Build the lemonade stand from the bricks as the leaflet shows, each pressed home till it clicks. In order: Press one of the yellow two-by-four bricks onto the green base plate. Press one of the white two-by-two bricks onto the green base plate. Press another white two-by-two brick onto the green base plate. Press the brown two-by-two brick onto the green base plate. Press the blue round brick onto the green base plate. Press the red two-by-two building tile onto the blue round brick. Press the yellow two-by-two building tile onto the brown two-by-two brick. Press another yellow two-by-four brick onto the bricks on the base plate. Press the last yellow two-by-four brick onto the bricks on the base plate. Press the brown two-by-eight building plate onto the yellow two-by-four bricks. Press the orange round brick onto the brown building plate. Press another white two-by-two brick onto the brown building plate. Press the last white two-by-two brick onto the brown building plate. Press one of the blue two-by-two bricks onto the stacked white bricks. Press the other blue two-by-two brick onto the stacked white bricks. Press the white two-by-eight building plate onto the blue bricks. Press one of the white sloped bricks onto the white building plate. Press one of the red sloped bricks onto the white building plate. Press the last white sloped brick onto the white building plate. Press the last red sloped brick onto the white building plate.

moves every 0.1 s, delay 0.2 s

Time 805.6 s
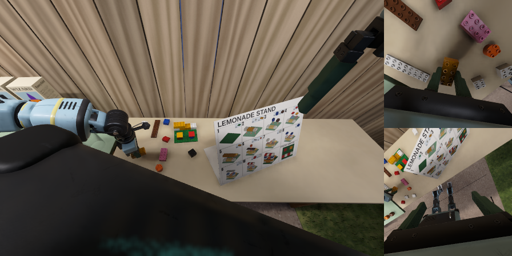C552 R551530279499600500594501466110e613513250 L434635321500600500540500408031e368545295 E520552

L541493530500506500500
L541493530500506500500
L541492530501506499500e539496526
L540493530501506499500
L540493530501505500500
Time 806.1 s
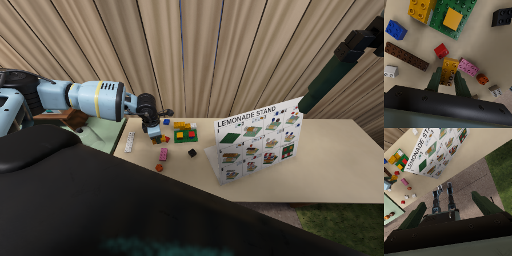C552 R551530279500600500594501466110e613513250 L454631336499600500531500405031e388545313 E520552

L540494530500505500500
L540496530500506500500
L540497530501506500500
L539498529501506500500
L534498525500506499500
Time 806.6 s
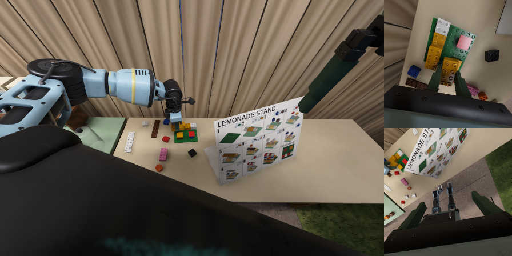C552 R551530279500600500594501466110e613512250 L476628352500600500520500402031e411545324 E520552

L526500520500505499500
L517505513501504500500
L510509507501503500500
L504507504
hold
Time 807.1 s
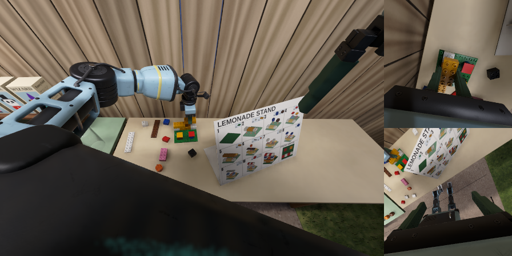C552 R551530279500600500594501466110e613512250 L493629365500600500510500400031e430548327 E520552

hold
hold
L500506500
L500512500
L499514500
L499511500
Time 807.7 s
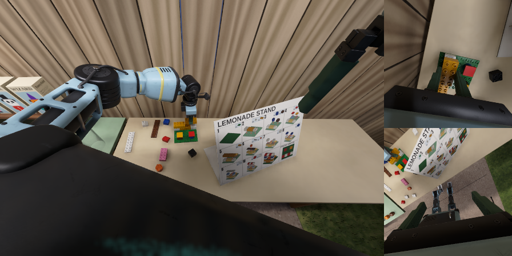C552 R551530279499600500594501466110e613512250 L493631366500600500509500400031e432550327 E520552

L499507500
L499504499
L500503500
L500504500
L500505500
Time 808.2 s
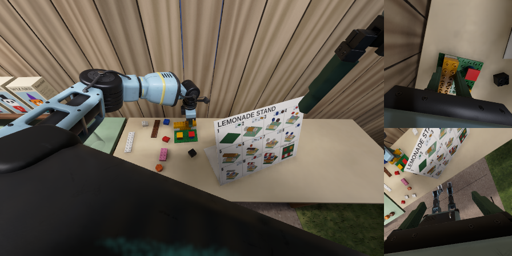C552 R551530279499600500594501466110e613512250 L493636365500600500509500400031e433553326 E520552

L500506500
L500508500
hold
L500506500499500500500e503499500
L500504500e502498500
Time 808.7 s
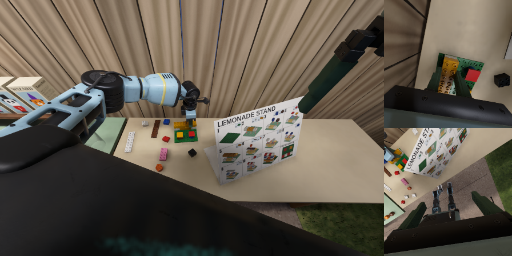C552 R551530279499600500594501466110e613513251 L493637366500600500509500400031e433554327 E520552

hold
hold
hold
L500503499500500500512
hold
L500503500
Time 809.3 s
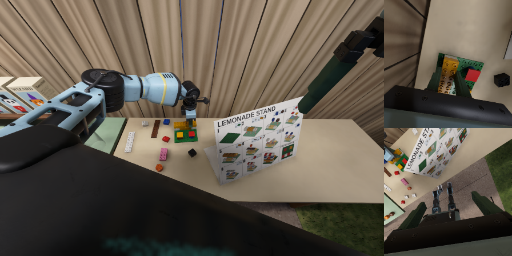C552 R551530279499600500594501466110e613513251 L493637366500600500509500400031e434553327 E520552

hold
L500494500
L500485500
L500483500
L500488500
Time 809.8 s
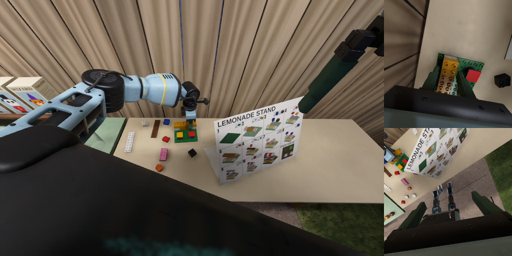C552 R551530279499600500594501466110e613512250 L493637365500600500509500400043e434553326 E520552

L500495500
hold
L500500500
L500500500501500500471
hold
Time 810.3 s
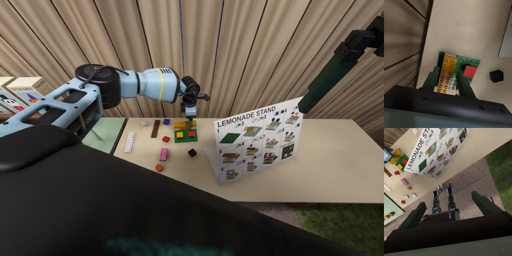C552 R551530279499600500594501466110e613513250 L493632365500600500509500400043e432550327 E520552

hold
hold
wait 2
L500501500
L500504500
L500506500
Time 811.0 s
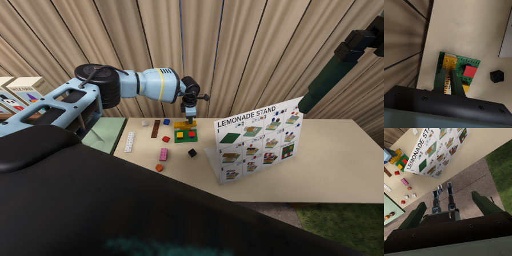C552 R551530279499600500594501466110e613513250 L493632365500600501509501400014e432550327 E520552

L500507500
L500507500
L500510500
L500513500
L500516500
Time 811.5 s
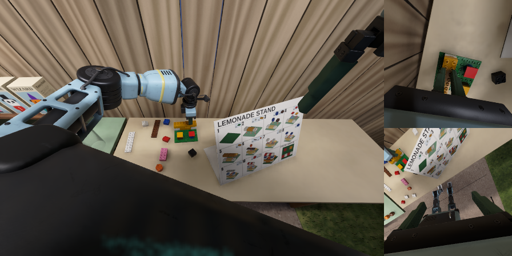C552 R551530279499600500594501466110e613513251 L493633366500600501509501400014e433551327 E520552

L500517500
L500516500
L500515500
L500511500
L500507500
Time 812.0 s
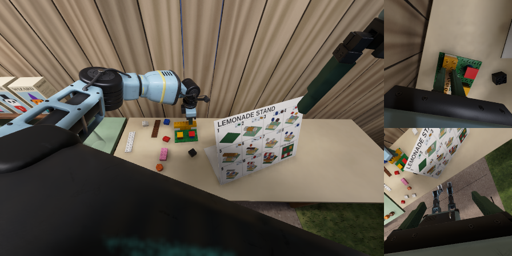C552 R551531279499600500594501466110e613513251 L493634367500600501509501400014e433552327 E520552

L500503500500500500500
L500501500
hold
hold
hold
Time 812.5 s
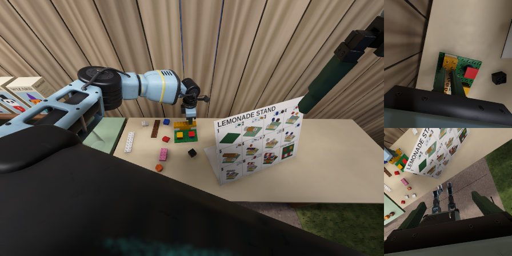C552 R551530279499600500594501466110e613513250 L493634366500600500509500400014e433551327 E520552

hold
L494494499500495500500
L486489499500489500537
L474490500500480500500
L464497499499473500500
L458500500499471500500
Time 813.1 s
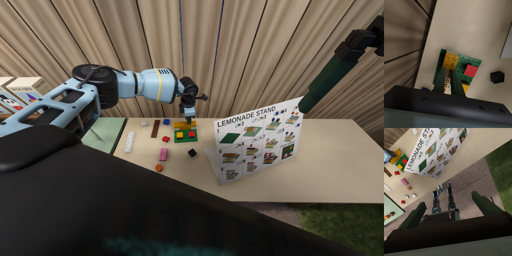C552 R551530279499600500594501466110e613512250 L490631365500600501517501401019e429549327 E520552

L457501499500471500500
L457501499500470500500
L457502498500470500500
L456505499500470500500e469496489
L457509499499470500500
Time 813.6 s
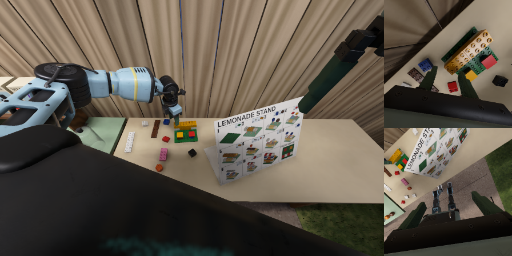C552 R551530279499600500594501466110e613512250 L468631365500600501565500424051e410547323 E520552

L463510499499470500500
L468511498499471501500
L475508500499470500500
L481506501499471500500
L488504501499482500500
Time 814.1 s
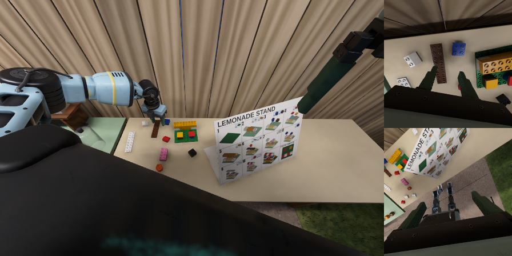C552 R551531279499600500594501466110e613513251 L449635364500600501594500466051e395547318 E520552

hold
hold
hold
L501512500499499500500
L501522500
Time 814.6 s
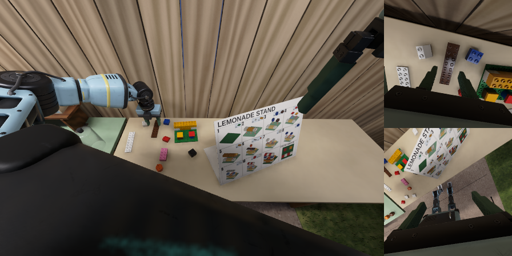C552 R551531279499600500594501466110e613513251 L442636364499600501600501497051e392548316 E520552

L501523500
L501517500
L500511501
L500507500
hold
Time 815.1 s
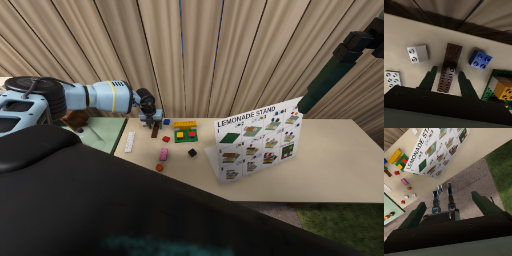C552 R551531279499600500594501466110e613513251 L442646364499600501600501498051e395552317 E520552

L501501500
hold
L501501500499500500460
L501501500499500500460
L500501500499500500460
L500501500499501500464
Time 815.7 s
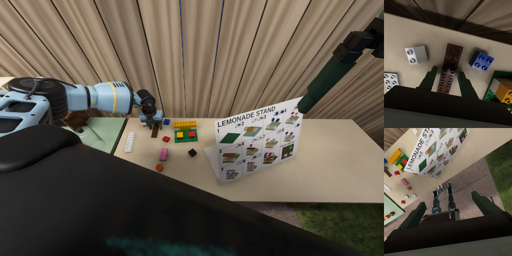C552 R551531279499600500594501466110e613513251 L442646364499600501600501498044e395553317 E520552

hold
L500501500499500500500
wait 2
L500489500499503500500
L502477500499509500500e496486500
L512469501499519500500
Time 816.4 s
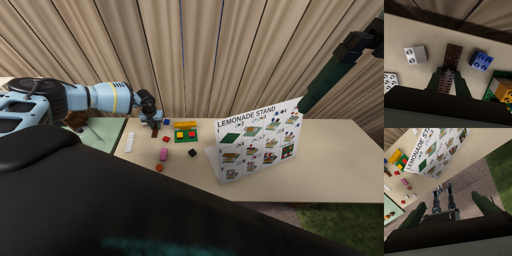C552 R551531279499600500594501466110e613513251 L442646364500600501600500498031e395553317 E520552

L523468502499529500500
L535474502499535501500
L542483502500535501500
L545492501500534501500
L545496501500534500500
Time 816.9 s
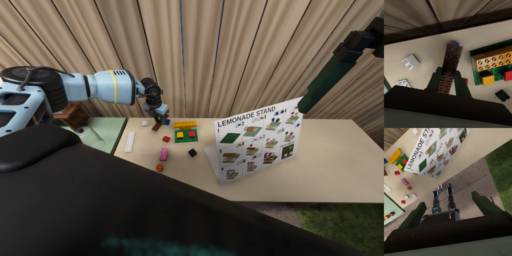C552 R551531279500600500594501466110e613513251 L454632365500600500588500453031e398547319 E520552

L544498500500534499500e535500511
L542498500500533499500
L537499500500534500500
L529502500500533500500
L519506501500525499500
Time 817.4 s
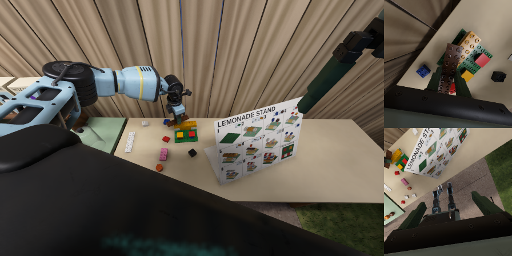C552 R551531279500600500594501466110e613513251 L476630365500600500548500412031e416547325 E520552

L511508501501517499500
L505506500501509500500
hold
hold
hold
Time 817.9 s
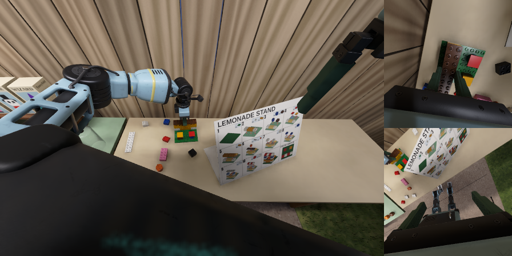C552 R551531279499600500594501466110e613513251 L485633365500600501509501400031e425550326 E520552

L500502500
L500504500499500499500
L500504500
L500503500
L500502500
L500503500
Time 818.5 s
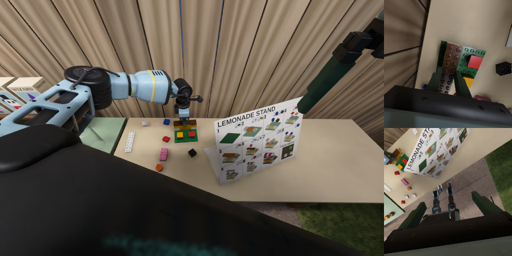C552 R551531279499600500594501466110e613513250 L485634365501600500509500400031e425551326 E520552

L500505500
L500507500
L500508500
L500509500
L500507500
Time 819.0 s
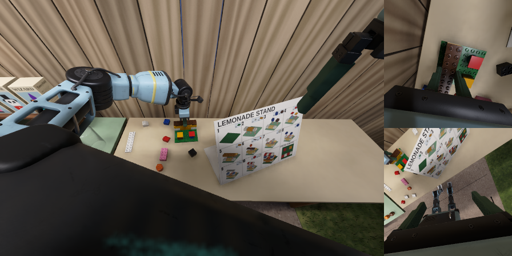C552 R551531279499600500594501466110e613513251 L485635366501600500509500400031e426551327 E520552

L500505500
hold
L500504500
hold
hold
L500504500500500500512
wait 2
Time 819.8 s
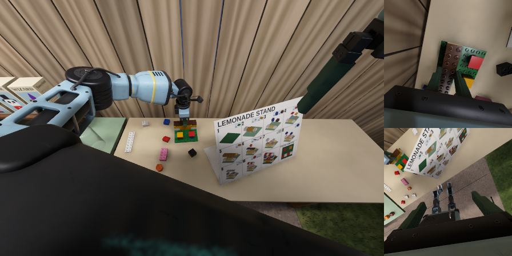C552 R551531279499600500594501466110e613513251 L485635365501600500509500400031e425551327 E520552

hold
L500496500
L500488500
L500485500
L500490500500500501500
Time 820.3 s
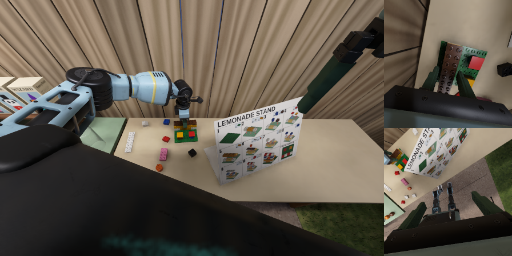C552 R551531279499600500594501466110e613513251 L485635365501600500509500400043e425551326 E520552

L499496500
hold
L500500500
L500501499500500500471
hold
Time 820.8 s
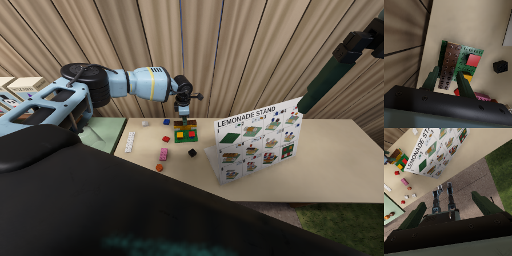C552 R551531279499600500594501466110e613513251 L485630365500600500509500400043e424549326 E520552

L500500500
hold
hold
L500503500
L500505500
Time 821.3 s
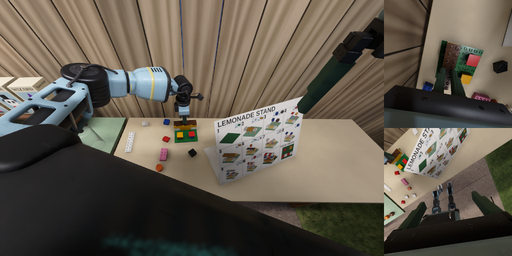C552 R551531279499600500594501466110e613513251 L485630365500600500509500400014e424549326 E520552

L500507500
L500508500
L500508500
L500512500
L500515500
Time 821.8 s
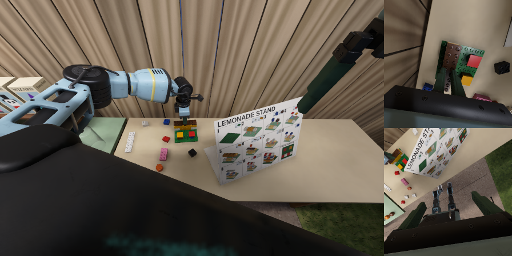C552 R551531279499600500594501466110e613513251 L485632365500600500509500400014e425550327 E520552

L500518500
L500521500
L500524500
L500523500
hold
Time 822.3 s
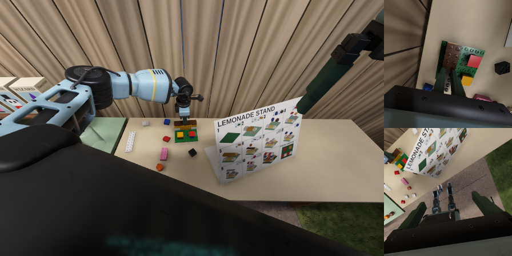C552 R551531279499600500594501466110e614513252 L486633366500600500509500400014e426551327 E520552

L500518500
L500513499
L500507499
L500502500
L500501500
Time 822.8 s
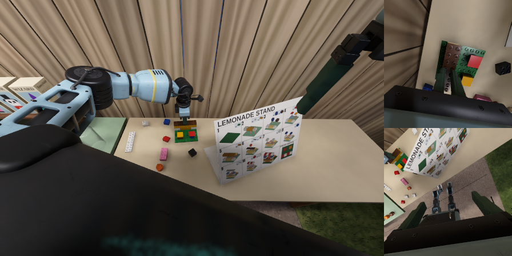C552 R551531279499600500594501466110e613513251 L485633366500600500509500400014e426551327 E520552

hold
hold
hold
hold
hold
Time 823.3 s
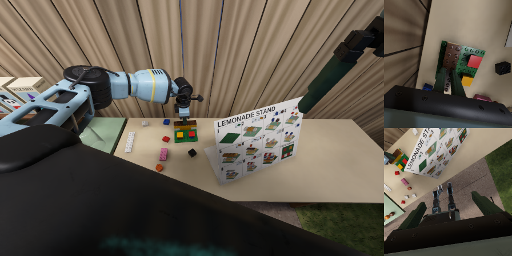C552 R551530279499600500594501466110e613513250 L485633365500600500509500400014e425550326 E520552

hold
L499502499
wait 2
L500502500
hold
L498498495500497500500e496494501
L494492488500492500500
L489489476500484500536
L482494463500477500500
L478501454500474500500
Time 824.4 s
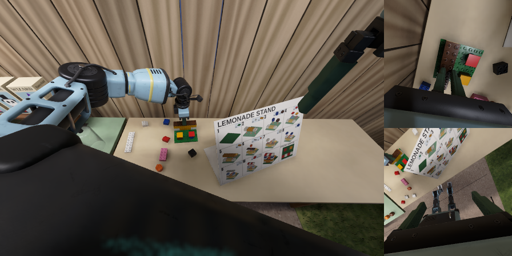C552 R551530279499600500594501466110e613513250 L484631362500600500514500401014e422548326 E520552

L477505452499473500500
L478507451499472500500
L478508451499472500500
L477508451499473500500e474503488
L477509451499472501500e476504488
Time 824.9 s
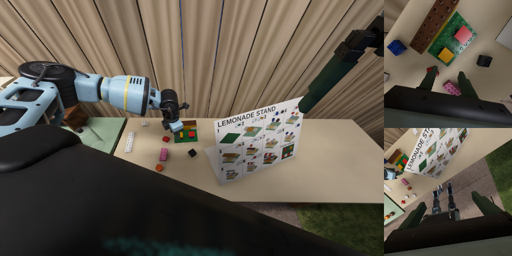C552 R551530279499600500594501466110e613513250 L473631339500600501558500419050e404546322 E520552

L478508453500472500500e477507487
L479508455500472500500
L482506462499472500500
L487504471499472500500
L492503482499479500500
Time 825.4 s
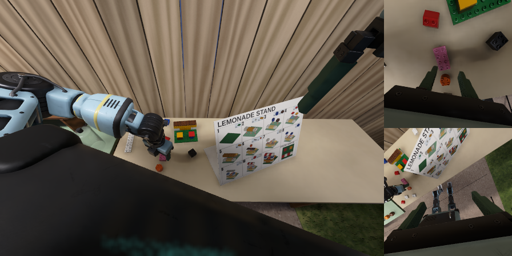C552 R551530279499600500594501466110e613513250 L461635313501600501591500459050e390549315 E520552

L497502493500490501500
hold
hold
hold
L500510500
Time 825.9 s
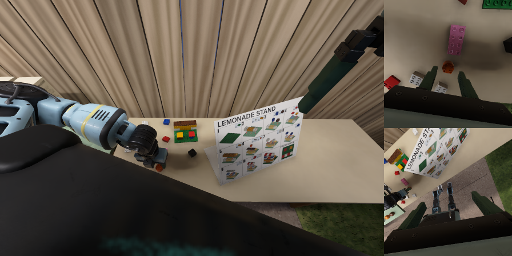C552 R551530279499600500594501466110e613513250 L457636304500600501599500488050e386552311 E520552

L500519500
L500519500e505506502
L500513500
L500507500
hold
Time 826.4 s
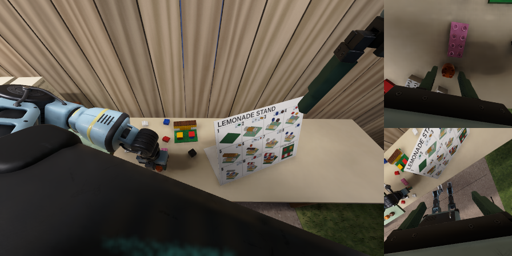C552 R551530279499600500594501466110e613512250 L457641304500600500599500488050e388555312 E520552

hold
L500500500500500499460
L500500500500500500460
L500500500500500500460
L500500500500500500469
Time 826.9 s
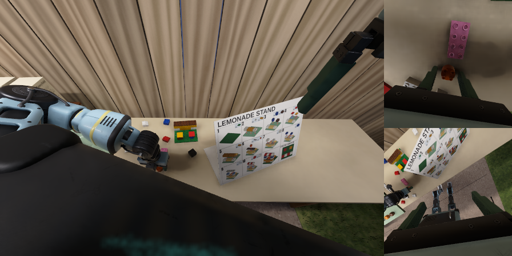C552 R551531279499600500594501466110e613513250 L457644304500600500599500488043e388556312 E520552

L500500500
hold
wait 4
L500499500
hold
hold
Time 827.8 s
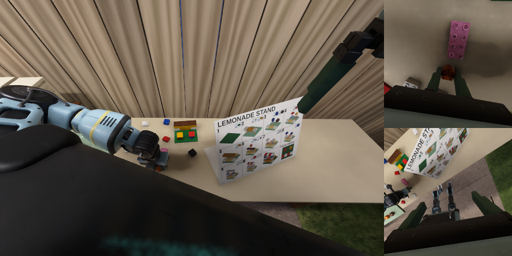C552 R551531279499600500594501466110e613513251 L457644304500600500599500488030e389556312 E520552

hold
L501488502
L503477506500499500500
L509475519500497500500
L516479533499496500500e512487510
L520485543499496500500e519488514
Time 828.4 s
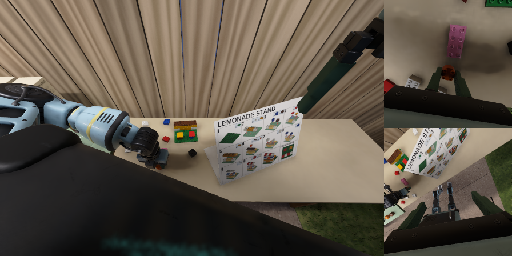C552 R551531279499600500594501466110e613513250 L458639306500600501599500488030e388554312 E520552

L522490547500496500500e522492514
L522492548501496500500e524496513
L522491548501496500500e526495513
L522492547500495500500
L523492548500495500500
